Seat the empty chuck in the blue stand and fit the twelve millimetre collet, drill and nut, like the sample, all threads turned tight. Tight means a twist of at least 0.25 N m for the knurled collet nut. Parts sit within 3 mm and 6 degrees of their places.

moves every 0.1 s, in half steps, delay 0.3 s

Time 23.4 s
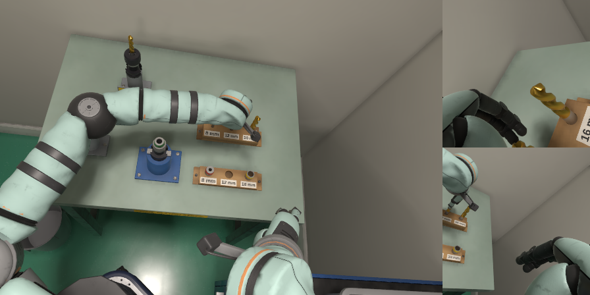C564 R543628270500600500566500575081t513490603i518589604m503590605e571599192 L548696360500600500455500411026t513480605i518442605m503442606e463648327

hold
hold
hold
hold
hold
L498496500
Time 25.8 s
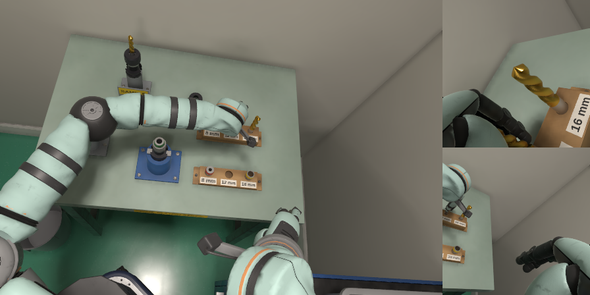C564 R543628270500600500566500575081t513490603i518589604m503590605e571599192 L548701361500600500456500410004t512470605i518452606m503454605e463650327

L497452497
L497450497
L497446497500502500500t502489496i499510496
L495440495500506500500t503488496
L488422491500510500500t503487496i499511496
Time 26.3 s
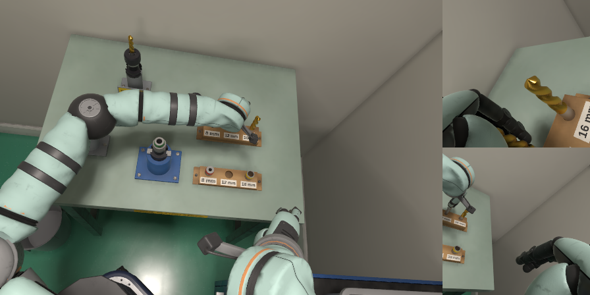C564 R543628270500600500566500575081t513490603i518589604m503590605e571599192 L548695361500600500455500411004t512470605i518453606m503455605e463647327

L475408484500514500500
L457406473500516500500e457454508
L442414466500516500500t503488496e438456510
L430426459498516500500e432462511
L422436455498518501500
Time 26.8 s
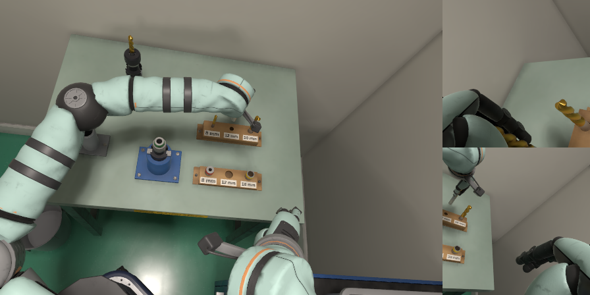C564 R544629270500600500566500575081t513490603i518589604m503590605e571599192 L544674358500600501447501415004t512470604i518453606m503455605e455636329

L417448452500518502500
L412460448498516501500
L410470446498516501500
L408478445498518501500
L408492445497516503500
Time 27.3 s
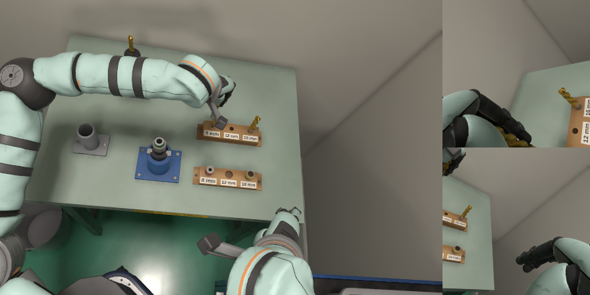C564 R543628270500600500566500575081t513490603i518589604m503590605e571599192 L526658348501600502435502424004t512470604i518453606m503455605e436628330

L415504449497516503500
L437516462498512501500
R500498498 L462522477498508501500
L484514488
hold
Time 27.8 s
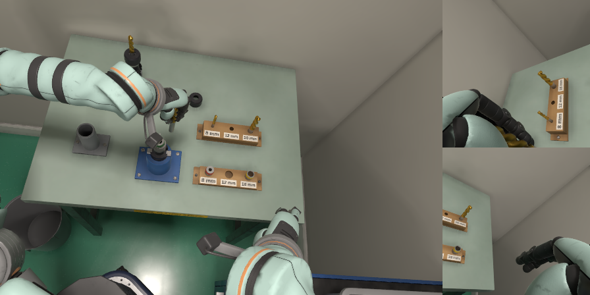C564 R543628270500600500566500575081t513490603i518589604m503590605e571599192 L500655332501600501423501436004t512470604i518453606m503455605e407627326

L499498498
hold
L499496496
L499500496502502499500
L499506496503502495500
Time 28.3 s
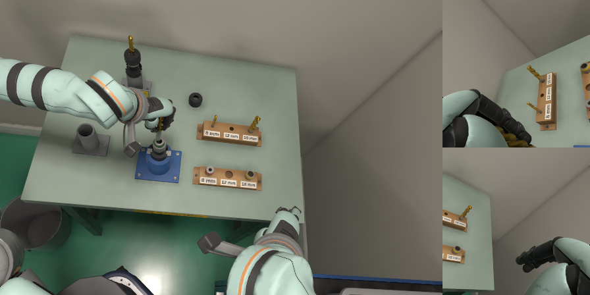C564 R543629270500600500566500575081t513490603i518589604m503590605e571599193 L496658331500600500422500438004t512470604i518453606m503455605e405628326

L499508496504500493500
L499508496503500495500
L499506496503500497500
L501506496
L501508496
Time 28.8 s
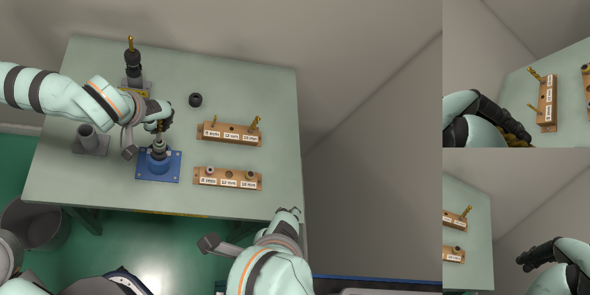C564 R543629270500600500566500575081t513490603i518589604m503590605e571599192 L496660330503600502421504439004t512470604i518453606m503455605e403628325

L499506498
L499502498
hold
hold
hold
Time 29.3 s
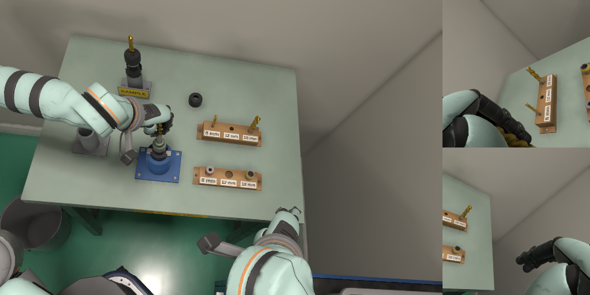C564 R543629270500600500566500575081t513490603i518589604m503590605e571599192 L496662330505600503421506439004t512470604i518453606m503455605e402629325

L500496498
L500498498
L499504498
L499512498
L500516498
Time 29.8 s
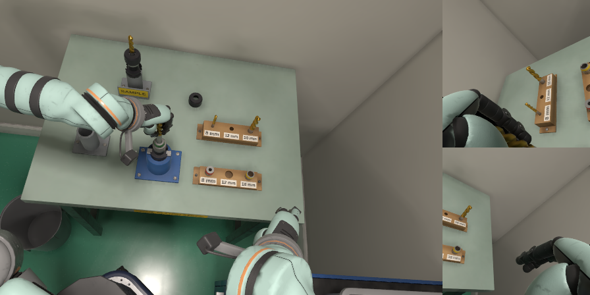C564 R543629270500600500566500575081t513490603i518589604m503590605e571599192 L496663330505600503421506439004t512470604i518453606m503455605e402629325

L500516498
L500514498
L500512498
L499510496
L499506498
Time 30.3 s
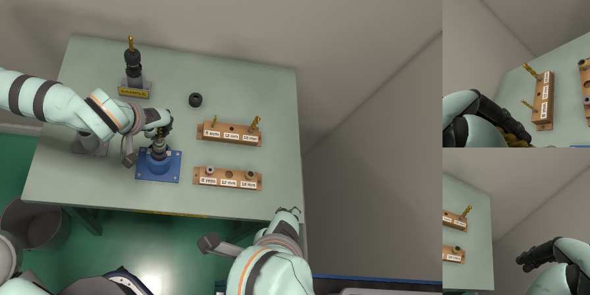C564 R543629270500600500566500575081t513490603i518589604m503590605e571599192 L496667330505600503421506439004t512470604i518453606m503455605e402631326

L499502498
hold
hold
hold
hold
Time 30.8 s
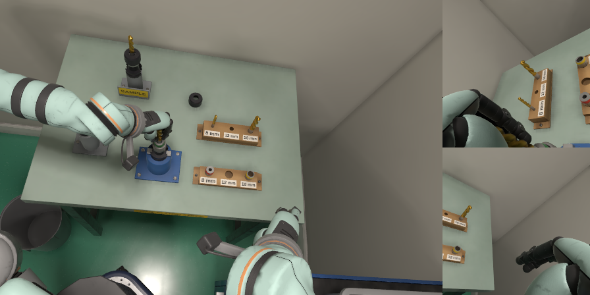C564 R543628270500600500566500575081t513490603i518589604m503590605e571599192 L496670330505600503421506439004t512470604i518453606m503455605e402632326

L500498498
L501498496
L501498496
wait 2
L500498498500498500500t503491497i499509497m500501500
Lt501497499i500503499
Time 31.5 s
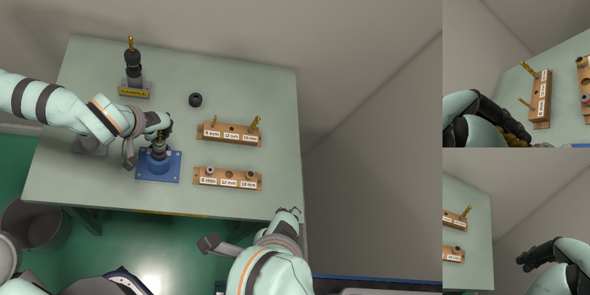C564 R543628270500600500566500575081t513490603i518589604m503590605e571599193 L497670330505600503421506439003t512470604i518453606m503455605e402632326

L499498498500498500500t500501500i500499500m500499500
Lt500501500i500499500
Lt500502500i500498500m500497500
L500494498t500502500i500498500m500497500
L500476498500502502500t500505500i500493499m500493500
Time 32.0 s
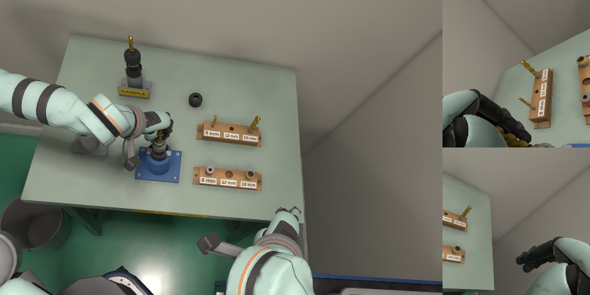C564 R543629270500600500566500575081t513490603i518589604m503590605e571599193 L496670330505600503422506437006t512472605i518451606m503454605e402632326

L501454496497502505500t501506500i500492499m500492500
L501432496496502507500t501504500i500495499
L502422499497500505500t501500500i500499500m500498500
L505430505497498503500t500504500i500496500m500494500
L507448516t500510500i500490500m500489500
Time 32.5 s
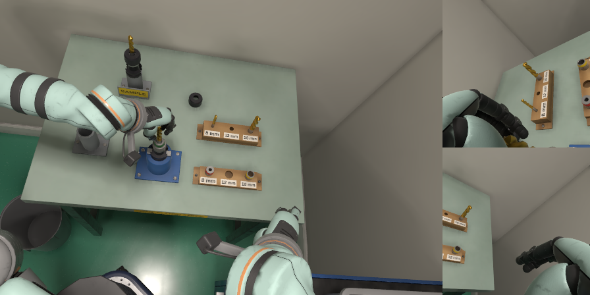C564 R543628270500600500566500575081t513490603i518589604m503590605e571599192 L497664330502600501421503438019t512477605i518444605m503446605e403630326

L516472537500498500500t500515500i500485500m501485500
L527494560502496500500t500513500i500488500m501488500
L534516574502494500500i500493500e538512515
L536532581502494499500i500497500m500497500e538516515
L536542581502494499500e537526517
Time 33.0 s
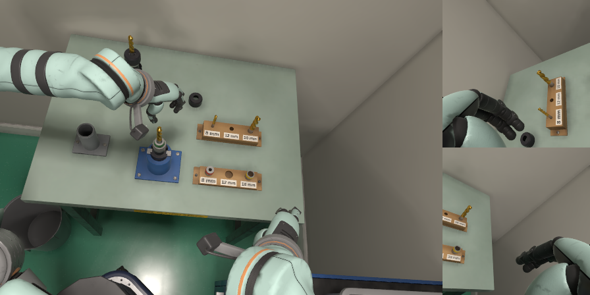C564 R543628270500600500566500575081t513490603i518589604m503590605e571599192 L500651339499600500423499437047t512490605i518430605m504431605e411627327

L535548578502492499500
L533552576502492499500
L532558573502494499500
L531562569502494499500
L530566565502494499500
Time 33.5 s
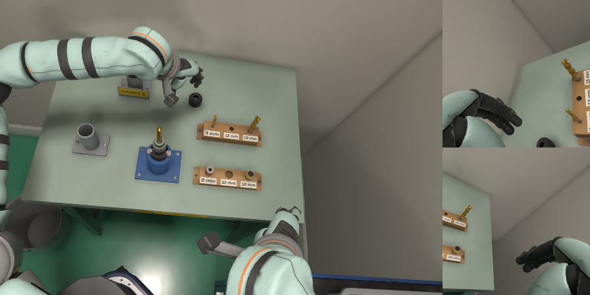C564 R543629270500600500566500575081t513490603i518589604m503590605e571598192 L510663361499600499427499432053t512494605i518428605m504428605e422633332

L527572560502494499500
L524576555504494499500
L519580543504494499500
L513578532502494499500
L508560518502496499500
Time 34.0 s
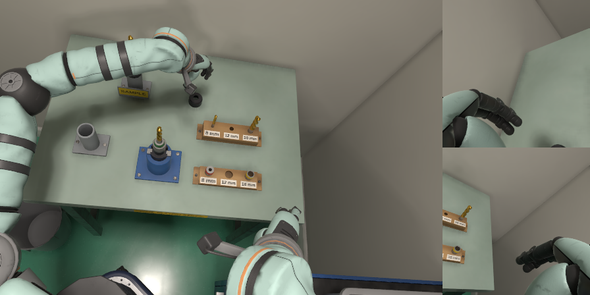C564 R543629270500600500566500575081t513490603i518589604m503590605e571598192 L519682380500600499430499428053t512494605i518427605m504428605e434645334

L503538505
L500518498502498499500
hold
hold
hold
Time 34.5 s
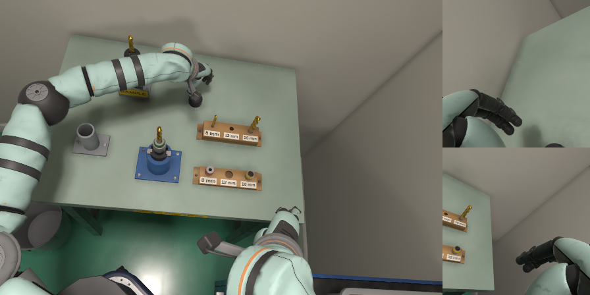C564 R543629270500600500566500575081t513490603i518589604m503590605e571598192 L521697385500600500433500426053t512494605i518427605m504428605e438652334

L498514500
L498532500
L497542497
L497544497
L499540498
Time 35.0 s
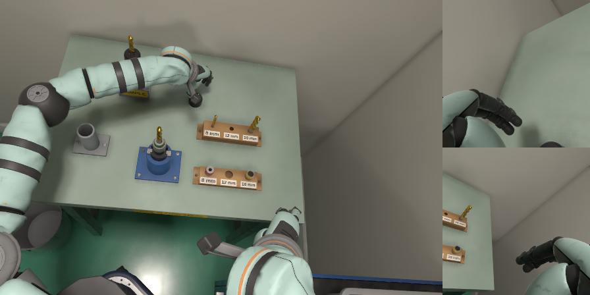C564 R543629270500600500566500575081t513490603i518589604m503590605e571598192 L521701385500600500433500426053t512494605i518427605m504428605e438654334

L499532498e512512501
L499516498
L499502498
L499496498500500502500
hold
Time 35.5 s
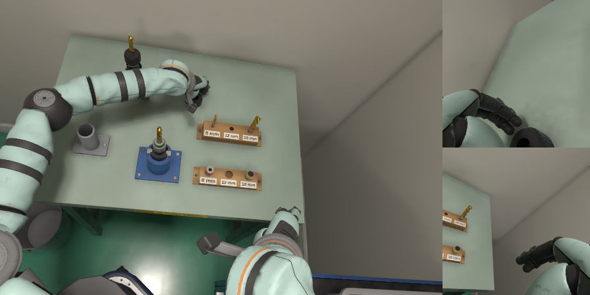C564 R543629270500600500566500575081t513490603i518589604m503590605e571599192 L520711385500600500433500426053t512494605i518427605m504428605e438658334

hold
L501498494500498498500t500497500i500502500m500503500
L503498495t500495500i500505500m500505500
L501496496m500505500
Lt500496500i500505500m500505500
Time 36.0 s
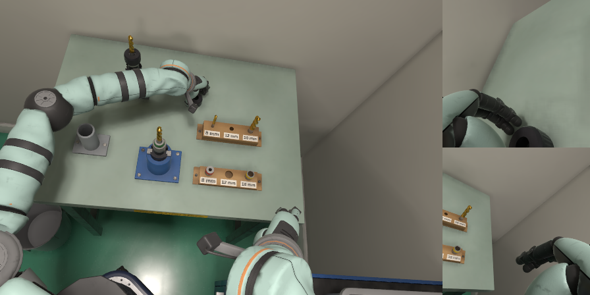C564 R543628270500600500566500575081t513490603i518589604m503590605e571599192 L520711385500600500433500426053t512494605i518428605m504428605e439658334

Lt500496500i500505500m500505500
Lt500496500i500505500m500505500
Lt500496500i500505500m500505500
Lt500501500i500503500m500501500
Lt501493499i500505499m500502499
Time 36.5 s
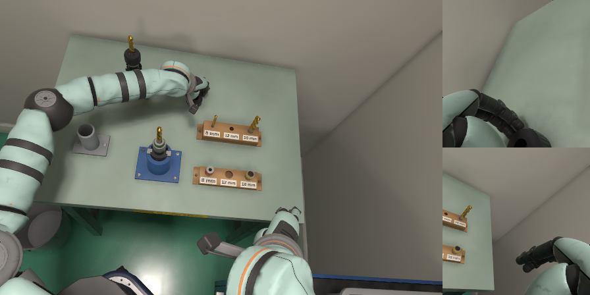C564 R543629270500600500566500575081t513490603i518589604m503590605e571599192 L521711385500600500434500425040t512488605i518435605m504436605e439658334

Lt501484497i500509498m500504498
Lt502478495i499512497m500506498
L499492496
L499472496t502479495i499514497m500508498
L499446496502498500500
L495418486502492500500
L489400475500488500500
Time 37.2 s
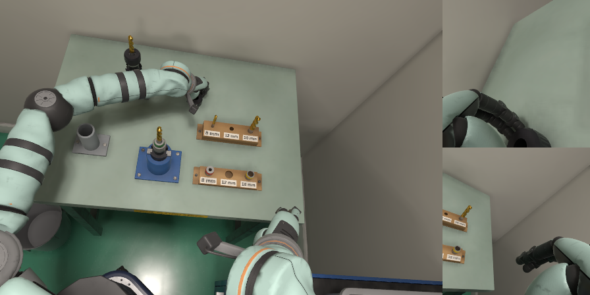C564 R543629270500600500566500575081t513490603i518589604m503590605e571599192 L521711385500600500434500425035t513485604i518438605m503437605e439658334

L484396461500486500500
L480400452500486500500
L476404445498486500500
L472410438498484500500
L469416431500484502500t500479495
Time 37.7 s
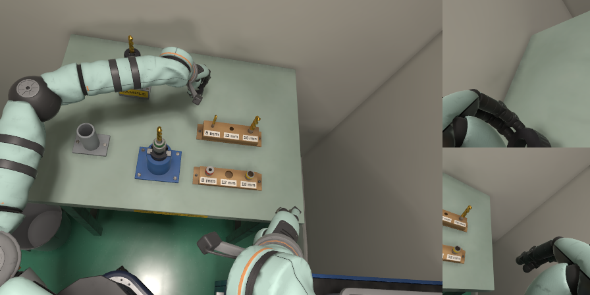C564 R543628270500600500566500575081t513490603i518589604m503590605e571599192 L519690380500600501440501420035t513485604i518438605m503438605e434647334

Re502502500 L468420425500486502500e477446486
L467426420498486501500
L464430418498484501500
L463436415498484501500
L463442413498486501500
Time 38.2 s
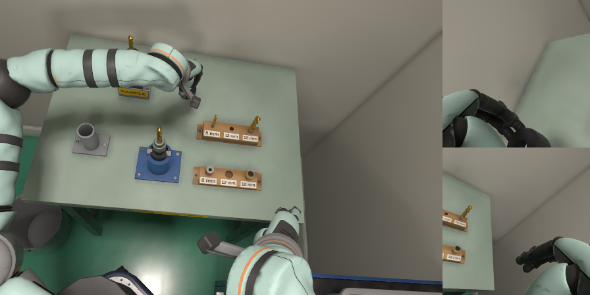C564 R543629270500600500566500575081t513490603i518589604m503590605e571599192 L511667363501600501452502412035t512485604i518438605m503438605e425633332

L461450413500486502500
L463462415500486502500
L472484434498490501500
L483502459498492501500
L491506479
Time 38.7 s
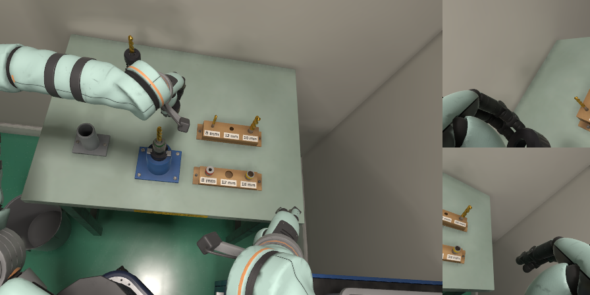C564 R543629270500600500566500575081t513490603i518589604m503590605e571599192 L500650338501600501466502406035t512485604i518438605m503438605e417618325

hold
hold
hold
hold
hold
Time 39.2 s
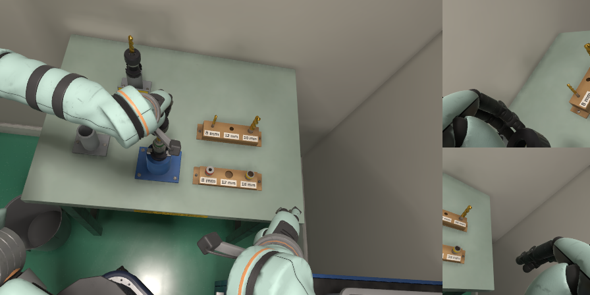C564 R543629270500600500566500575081t513490603i518589604m503590605e571599192 L496651330501600501471501404035t512485604i518438605m503438605e416617324

hold
L501494496
hold
hold
hold
L500510498
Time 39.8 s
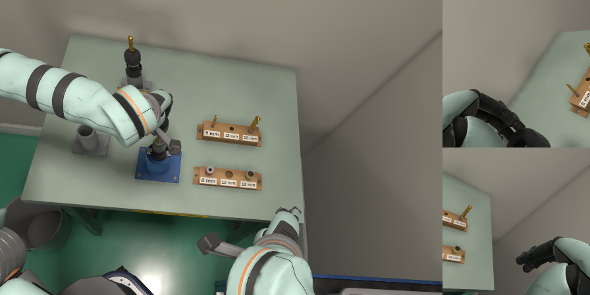C564 R543629270500600500566500575081t513490603i518589604m503590605e571599192 L497650330501600500471500404035t512485604i518438605m503438605e417616324

L502524500
L500526500
L499526498
L499524498
L499522498
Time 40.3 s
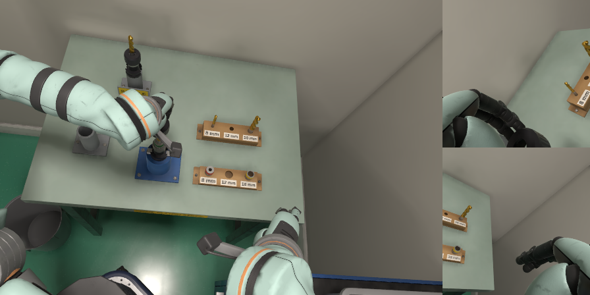C564 R543629270500600500566500575081t513490603i518589604m503590605e571599192 L497654330500600500471500404035t512485604i518438605m503438605e417618325

L501522496
L500524498
L499528498
L499534498
L499534498
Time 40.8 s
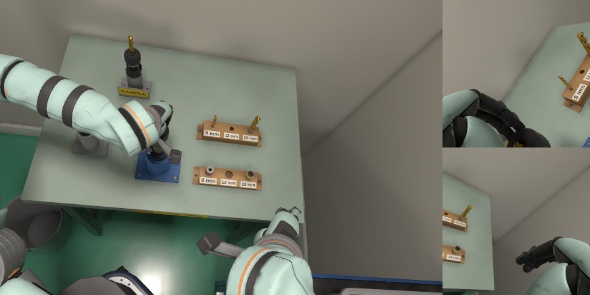C564 R543628270500600500566500575081t513490603i518589604m503590605e571599192 L497663330501600500471500404035t512485604i518438605m503438605e417621327

L499530498
L499522498
L499514498
L499510496
L501508496
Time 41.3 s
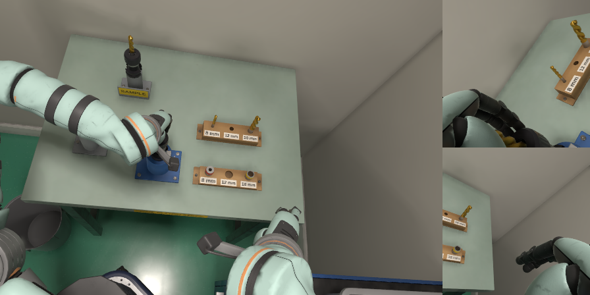C564 R543629270500600500566500575081t513490603i518589604m503590605e571599192 L497672331500600500471500404035t512485604i518438605m503438605e417624328

L500504498
hold
hold
hold
L497500497500546502500
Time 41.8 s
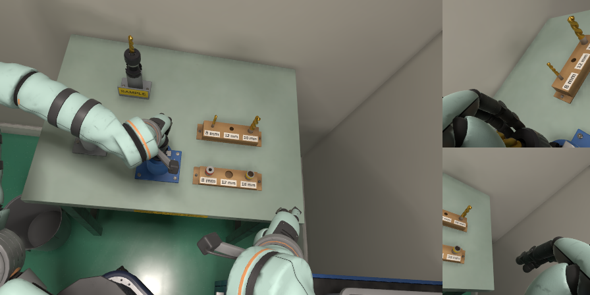C564 R543628270500600500566500575081t513490603i518589604m503590605e571599192 L497675330501600500471501404035t512485604i518438605m503438605e418626329

L497500495500592502500
L495500497500606500500
L495500497499608498500
L495500497498608500500
L496500499500608500500
L498500500500608498500
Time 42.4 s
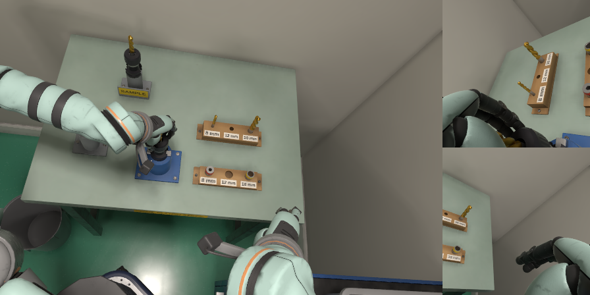C564 R543629270500600500566500575081t513490603i518589604m503590605e571599192 L497675330499600500425500434035t512485604i518438605m503438605e406631327

L496500499498608500500
L498500501498608500500e553528527
L498500501498600500500t500485497i499511498m501506499
L500500500500562500500t500495500i500504500m500502500
L502500500502516500500t500501500i500499500m500499500
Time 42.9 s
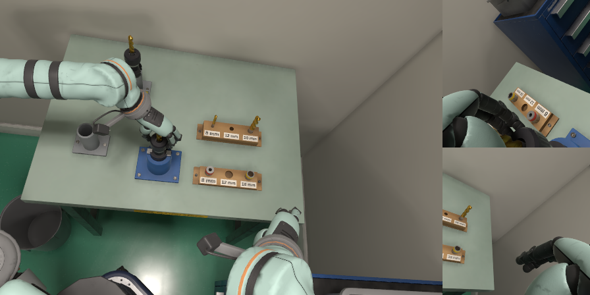C564 R543628270500600500566500575081t513490603i518589604m503590605e571599192 L496675330499600500405499530035t512485604i518438605m503437605e403638328

L500500502502460500500t499501500i500499500
L500500502502414500500t499501500i500498500m500498500
L499496498500396500500t500502500i500499500m500498500
L497494495500392498500t500504500i500497500m500495500
L499494496500392498500i500496500m500496500
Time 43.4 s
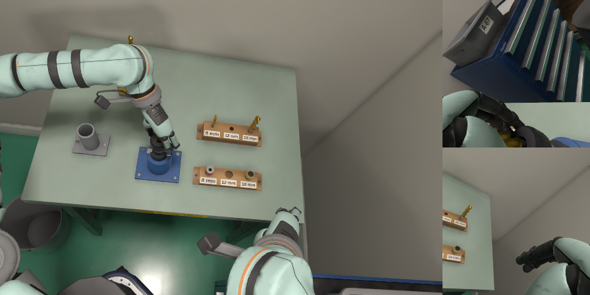C564 R543629270500600500566500575081t513490603i518589604m503590605e571598192 L496675331500600500420500560038t513487605i518435606m503436605e409640330

L501496496500392498500t500502500
L503496497500392498500i500499500
L502496499502392499500e555476513
L500496498502390500500i500501500
L500494498502390500500
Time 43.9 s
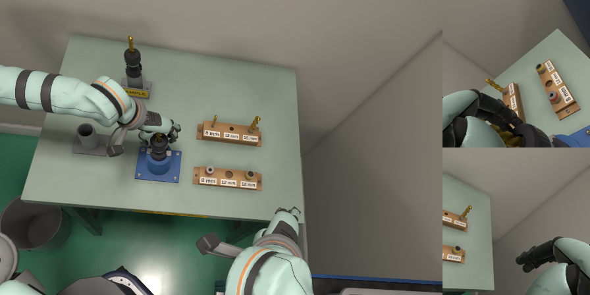C564 R543628270500600500567500575081t513490603i518589604m503590605e571598192 L496675330499600499411499454047t513490605i518431606m503431605e403632326

L501492496504392501500
L501494496504396501500t500497500i500503500m501503500
L501494496503408503500t500495500i500505500m501505500e589438478
L501496496501424502500t500495500m500505500e582406448
L499496496501434502500t500495500i500506500m500505500e582376413
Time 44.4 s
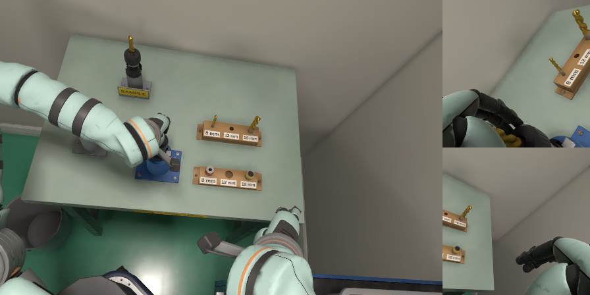C564 R543628270500600500566500575081t513490603i518589604m503590605e571599192 L496675331500600499485499401047t513491605i518431606m503431605e421624328

L496490499502454500500t500496500i500501500m499500500e559412425
L498488500t500500499i499502500m500501500e524466467
Lt501493499i499505499m500502499e510496494
Lt501486497i499512497m500506498
L498496500502502500500t502479495i500515496m500508498
